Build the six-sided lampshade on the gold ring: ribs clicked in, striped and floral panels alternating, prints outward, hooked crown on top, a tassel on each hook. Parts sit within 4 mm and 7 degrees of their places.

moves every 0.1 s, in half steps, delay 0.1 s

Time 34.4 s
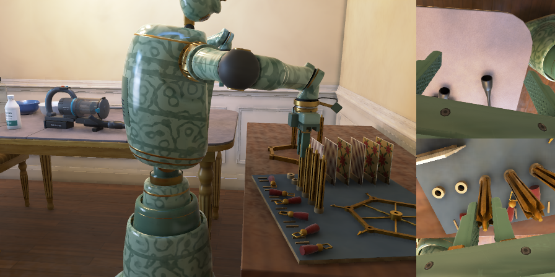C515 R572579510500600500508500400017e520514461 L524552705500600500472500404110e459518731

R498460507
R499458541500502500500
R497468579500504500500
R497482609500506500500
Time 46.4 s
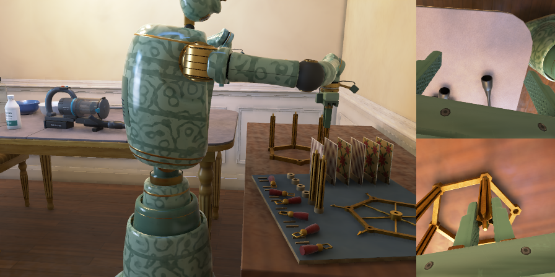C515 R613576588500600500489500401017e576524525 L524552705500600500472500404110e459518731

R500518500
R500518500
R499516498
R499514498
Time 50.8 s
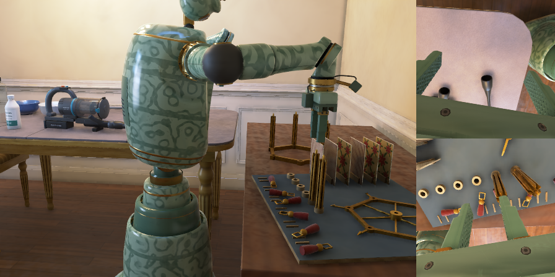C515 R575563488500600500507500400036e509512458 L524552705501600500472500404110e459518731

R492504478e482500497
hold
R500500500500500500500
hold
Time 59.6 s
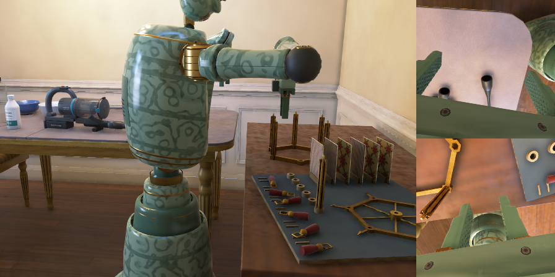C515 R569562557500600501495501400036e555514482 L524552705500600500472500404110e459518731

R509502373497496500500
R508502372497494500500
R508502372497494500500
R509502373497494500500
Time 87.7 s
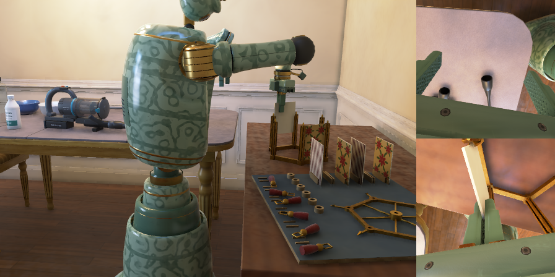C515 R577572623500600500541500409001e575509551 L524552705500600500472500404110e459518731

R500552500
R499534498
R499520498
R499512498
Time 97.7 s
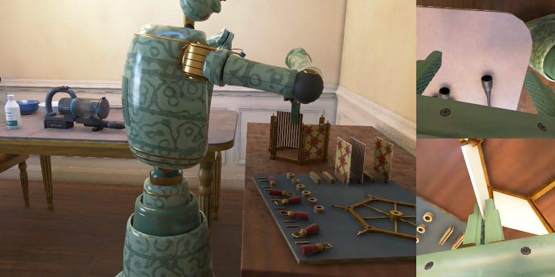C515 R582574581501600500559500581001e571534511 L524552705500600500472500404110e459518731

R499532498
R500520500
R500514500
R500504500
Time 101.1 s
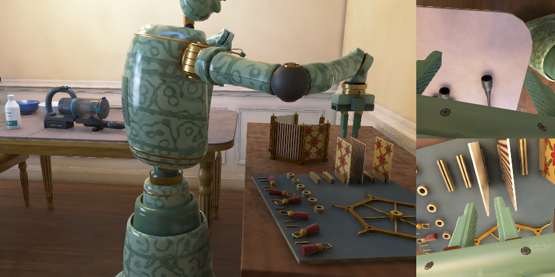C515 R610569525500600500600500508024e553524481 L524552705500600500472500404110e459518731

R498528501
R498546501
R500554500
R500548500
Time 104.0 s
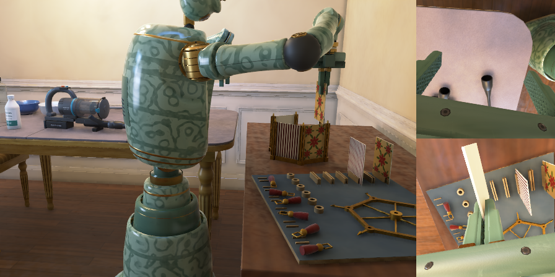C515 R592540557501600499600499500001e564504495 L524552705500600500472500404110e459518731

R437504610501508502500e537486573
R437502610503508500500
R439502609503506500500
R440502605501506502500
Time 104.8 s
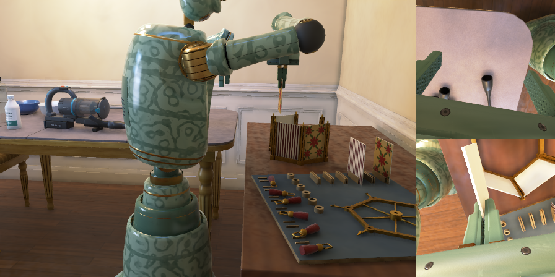C515 R569541598501600499599499490001e574495527 L524552705500600500472500404110e459518731

R490508516
R497510505e505520503
R498510501e504516502
R500506500
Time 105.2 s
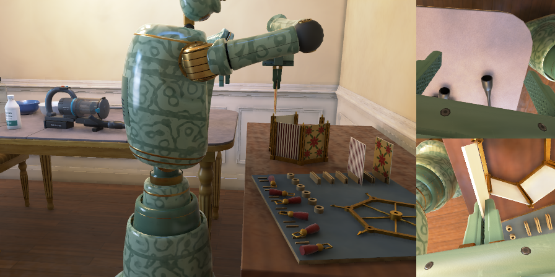C515 R567543601500600500599500490001e575497529 L524552705500600500472500404110e459518731

hold
hold
R497508500
R497516500
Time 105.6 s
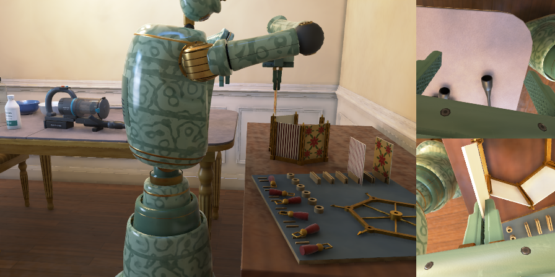C515 R567543601500600500599500490001e575497529 L524552705500600500472500404110e459518731

R497518500501502502500
R500518500
R500520500500500500500
R499520498
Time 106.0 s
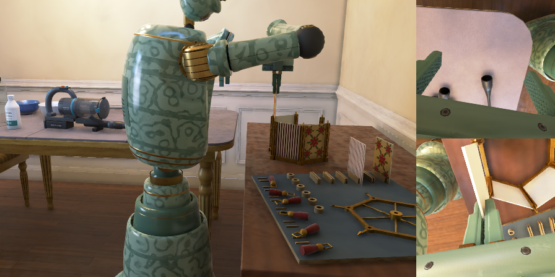C515 R567548601500600500599500489001e575501529 L524552705500600500472500404110e459518731

R499512498
hold
hold
hold
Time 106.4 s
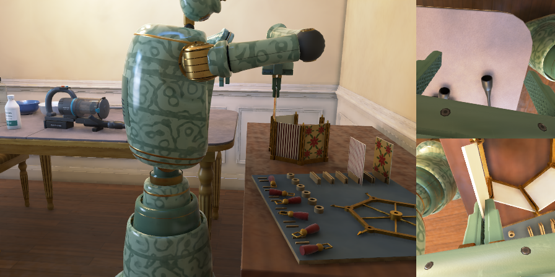C515 R567550601500600500599500489001e576502529 L524552705500600500472500404110e459518731

R500514500
R500530500
R500550500
R500562500
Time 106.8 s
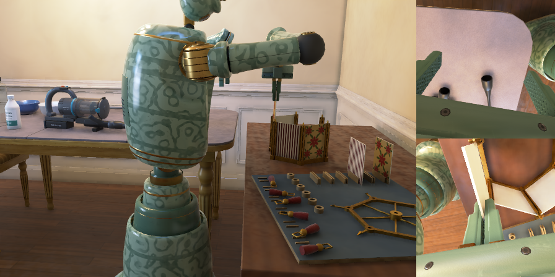C515 R567556601500600500599500489001e576506529 L524552705500600500472500404110e459518731

R499572498e504560499
R499576498e502566499
R499576498e499562498
R499568498e496554501
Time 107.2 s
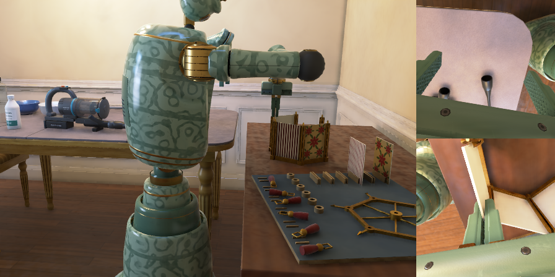C515 R567573601500600500599500489001e577519529 L524552705500600500472500404110e459518731

R499550498
R500532500
R500522500
R499514498
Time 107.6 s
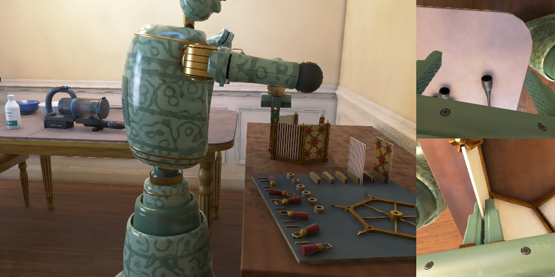C515 R567581601500600500599500489001e576526529 L524552705500600500472500404110e459518731

R500504500
R500498500
hold
hold
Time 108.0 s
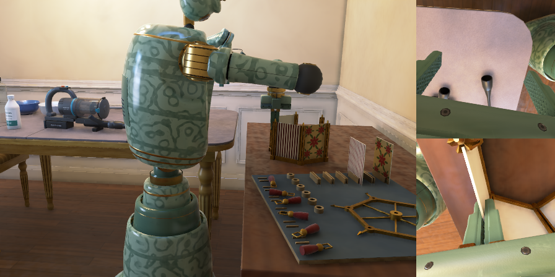C515 R567581601500600500599500489001e576526529 L524552705500600500472500404110e459518731

hold
R499498498499500498523
hold
hold
hold
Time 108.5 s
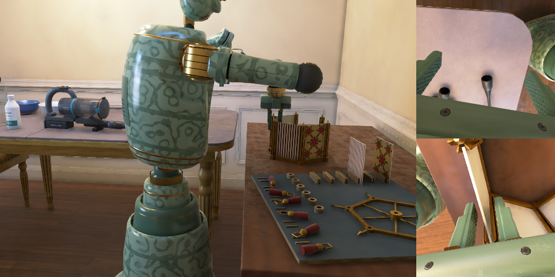C515 R567581601500600499599500489024e576525529 L524552705500600500472500404110e459518731

R498496501
R500482500
R500462500501500502500
R500432500
R505414493
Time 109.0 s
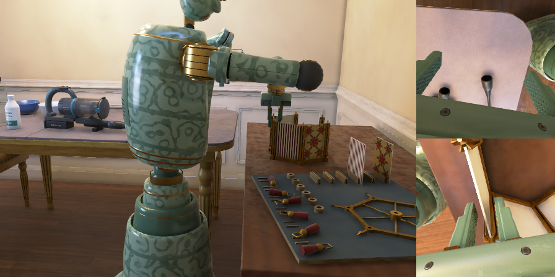C515 R567576601500600500599500489024e577519529 L524552705500600500472500404110e459518731

R532428467500498500500
R562456438500496500500e490484437
R581482419500494500500e485508425
R588498413500494500500e482518428
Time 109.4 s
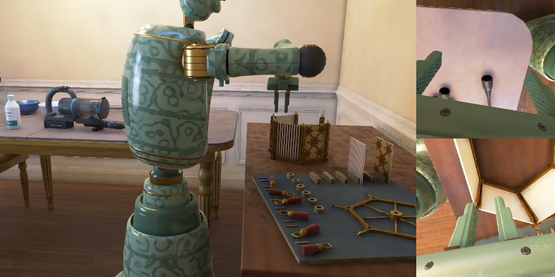C515 R576562592500600500600500491024e575514517 L524552705500600500472500404110e459518731

R588502413499494498500e480518435
R588502413499494498500
R590502411499494498500
R589504410499494498500
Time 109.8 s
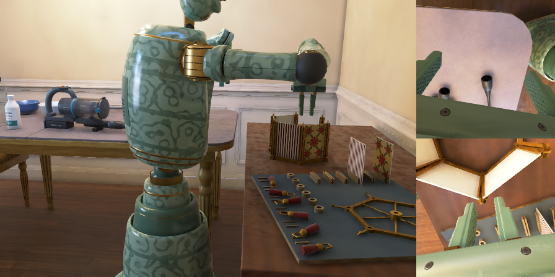C515 R596563573500600501600500496024e570517505 L524552705500600500472500404110e459518731

R588504413499494498500
R588504413499494498500
R588504413499492498500
R590502411499492498500
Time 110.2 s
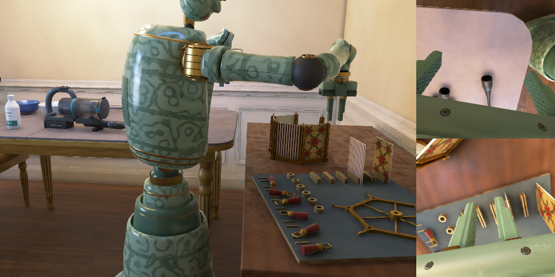C515 R615563555500600500600500501024e568520500 L524552705500600500472500404110e459518731

R590504411499494498500
R588504415499494498500
R582506424499494498500
R570512434499496498500
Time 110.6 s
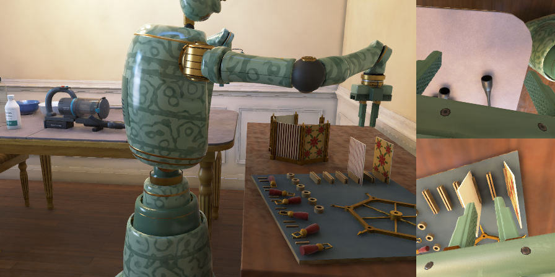C515 R634564536499600501600501506024e570521505 L524552705500600500472500404110e459518731

R546522455
R523528477497498497500
R509518492
R503506500
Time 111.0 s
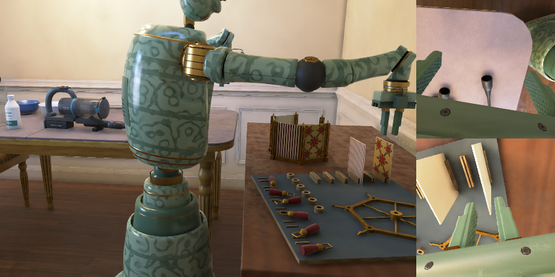C515 R642569527499600500600501508024e572522510 L524552705500600500472500404110e459518731

hold
hold
R500514500500500497500
R500530500
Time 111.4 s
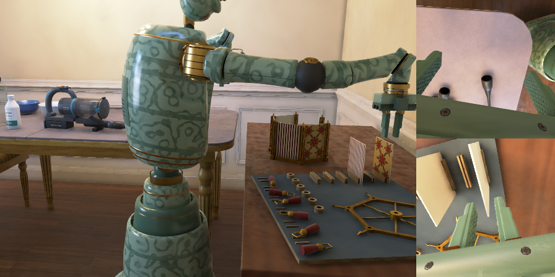C515 R642569528500600500600500508024e572522510 L524552705500600500472500404110e459518731

R501544502500500497500
R501552502
R498546501502500499500
R498534501
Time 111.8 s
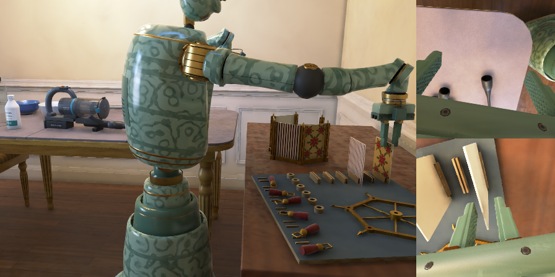C515 R643579528501600500600499508024e571528510 L524552705500600500472500404110e459518731

R500518500
hold
hold
hold
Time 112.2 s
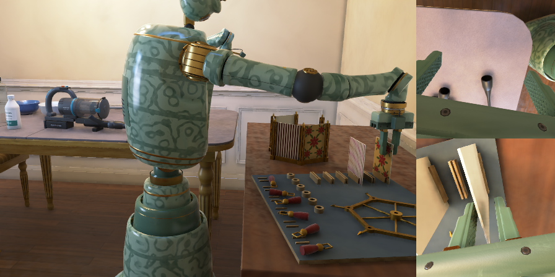C515 R643583528502600500600498508024e571529510 L524552705500600500472500404110e459518731

R499498498500500500476
hold
hold
hold
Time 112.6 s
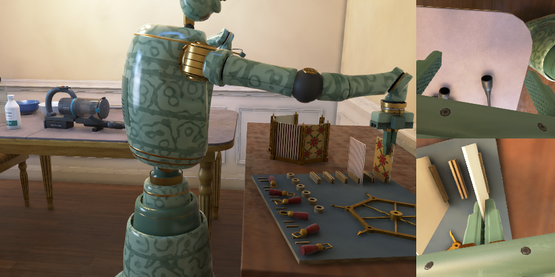C515 R643583528501600500600499508001e571529510 L524552705500600500472500404110e459518731

R500488500
R500470500
R500442500
R500412500
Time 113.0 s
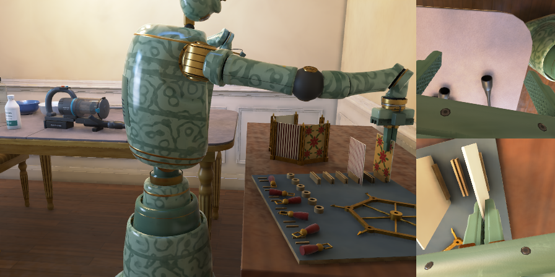C515 R643577528501600500600499508001e572526510 L524552705500600500472500404110e459518731

R497388500
R497376500
R494376505500504500500
R490384516500510500500
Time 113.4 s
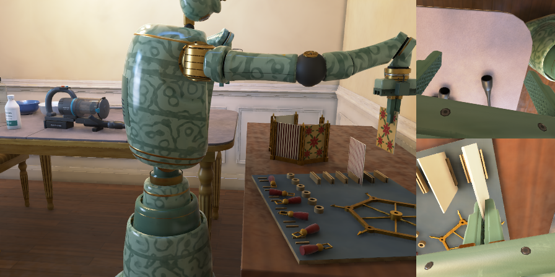C515 R642551528502600500600498507001e573514510 L524552705500600500472500404110e459518731

R480416541500526500500
R468458573500548500500
R459490594500564503500
R457500603501570502500
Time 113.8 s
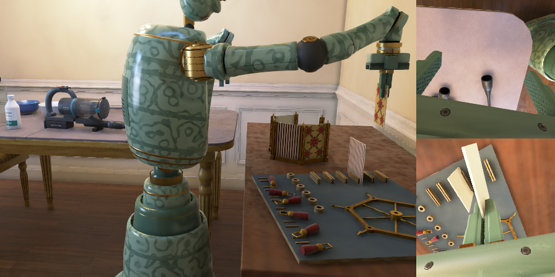C515 R636540542502600500597498476001e573507512 L524552705500600500472500404110e459518731

R454502606501572502500
R453502607501572502500
R453502607501570502500
R456502607501570502500
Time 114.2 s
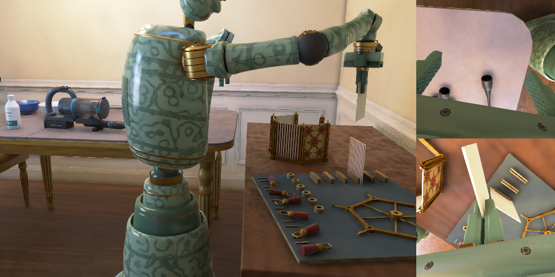C515 R627540565501600499571498430001e574502518 L524552705500600500472500404110e459518731

R456502607503570500500
R454502606503570500500
R454502606503570500500
R454500606501570502500
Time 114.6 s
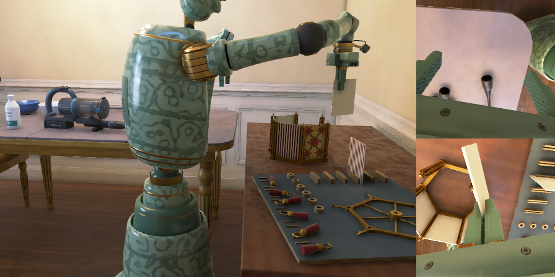C515 R617541587501600499527499404001e574496530 L524552705500600500472500404110e459518731

R454500606501572502500
R456500605502572499500
R456500602502568499500
R458500601503566500500
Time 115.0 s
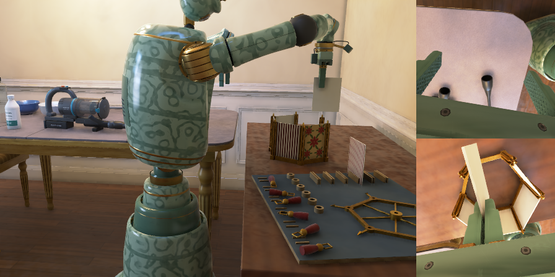C515 R608541610500600499475499403001e572490547 L524552705500600500472500404110e459518731

R463500588503558500500
R471500567502546499500
R481500543502532499500
R490502522502516499500
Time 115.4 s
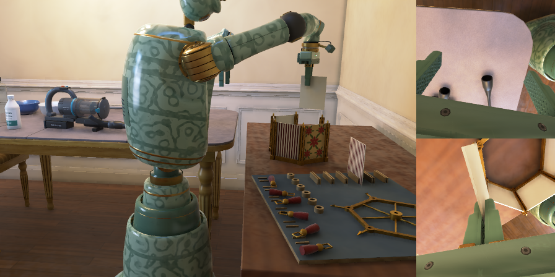C515 R601541625500600500443500418001e568488561 L524552705500600500472500404110e459518731

R497506508
R498510501
R499510498
hold
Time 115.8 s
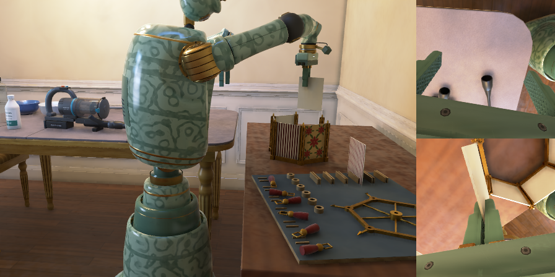C515 R601543626500600500441500419001e568489562 L524552705500600500472500404110e459518731

hold
hold
R500506500
R500516500501502502500
R500520500
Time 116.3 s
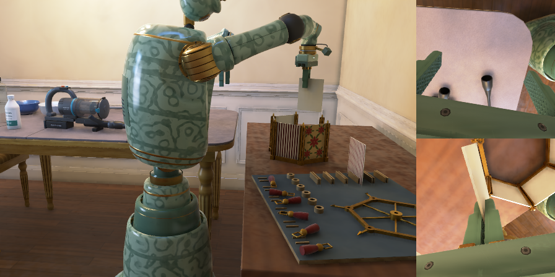C515 R601546626500600500441500419001e568490561 L524552705500600500472500404110e459518731

R499520498500500500500
R499520498
R499520498
hold
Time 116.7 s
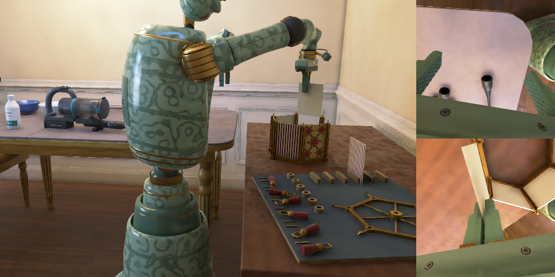C515 R601550626500600500441500419001e569492561 L524552705500600500472500404110e459518731

hold
hold
R498514501
R500532500
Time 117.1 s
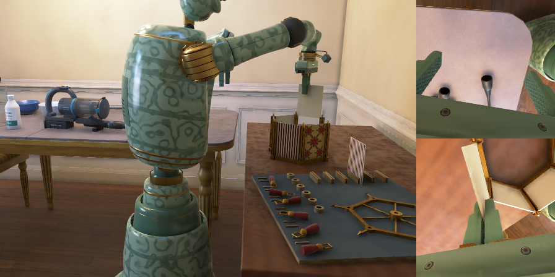C515 R601551626500600500441500419001e570493561 L524552705500600500472500404110e459518731

R500550500
R499562498
R499572498
R499576498
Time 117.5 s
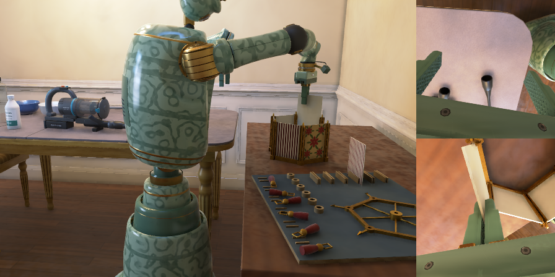C515 R601564626500600500441500419001e571500561 L524552705500600500472500404110e459518731

R499574498e505534506
R498568501
R498550501
R499534498
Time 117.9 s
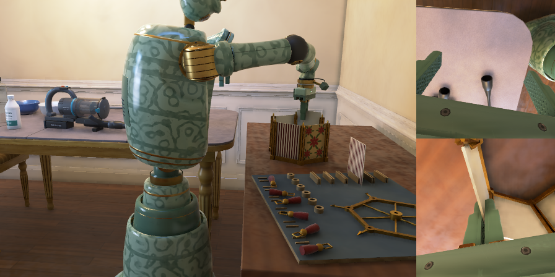C515 R601579627500600500441500419001e572507562 L524552705500600500472500404110e459518731

R500520497
R500512500
hold
R499500498
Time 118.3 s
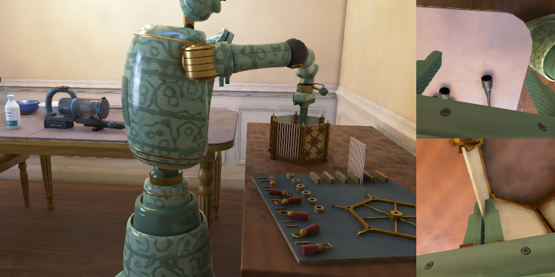C515 R601581626500600500441500419001e572509562 L523552705500600500472500404110e459518731

hold
hold
hold
R500500500500500500523
hold
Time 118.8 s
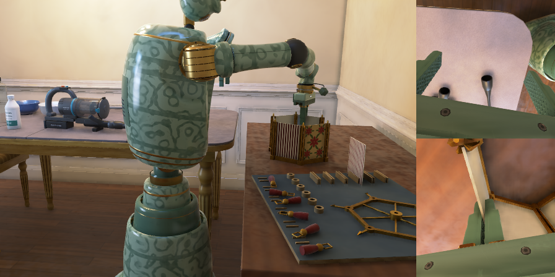C515 R601581626500600500441500419002e572509562 L524552705500600500472500404110e459518731

hold
hold
R499488498
R499470498
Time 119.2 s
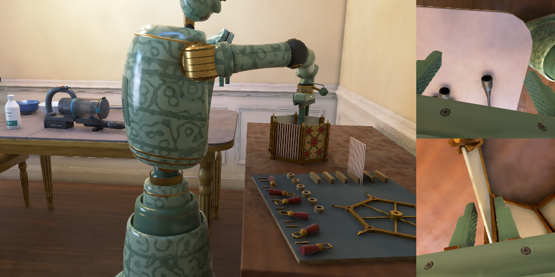C515 R601581626500600500441500419024e572508562 L524552705500600500472500404110e459518731

R499444498
R499416498
R503416476500506500500
R515442434500518500500
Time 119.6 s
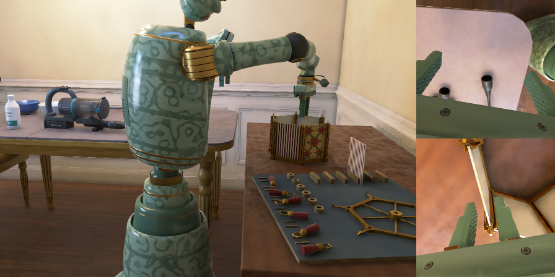C515 R601568626500600501441501419024e572500559 L524552705500600500472500404110e459518731

R523472398500528500500
R525492380498534501500
R526500374498534501500
R526504374498534501500
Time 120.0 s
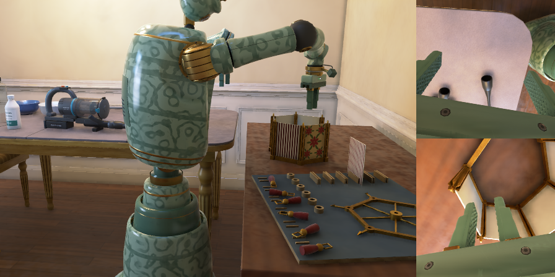C515 R606562604501600500425501434024e574494537 L524552705500600500472500404110e459518731

R527504376500534500500e490486403
R526504374500536500500
R524504376498536501500
R524506376498534501500
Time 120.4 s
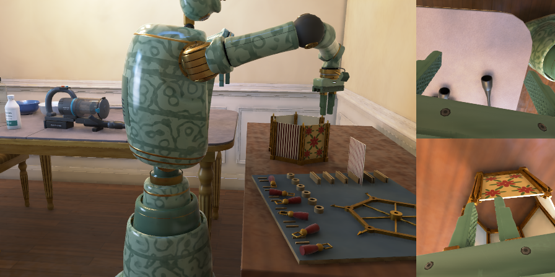C515 R612563577501600501411501455024e571492517 L524552705500600500472500404110e459518731

R527502376498534501500
R526502377498534501500
R524506384500532500500
R521508399499530498500
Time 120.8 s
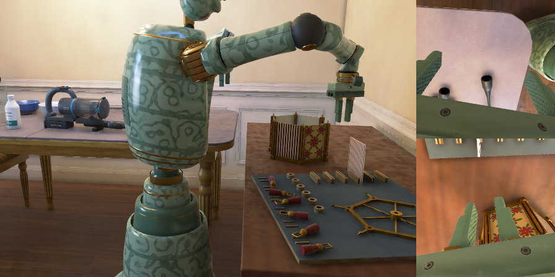C515 R617564551500600500402500479024e565494500 L524552705500600500472500404110e459518731

R517516425497524500500
R509524458
R503524482500502500500
R500512494
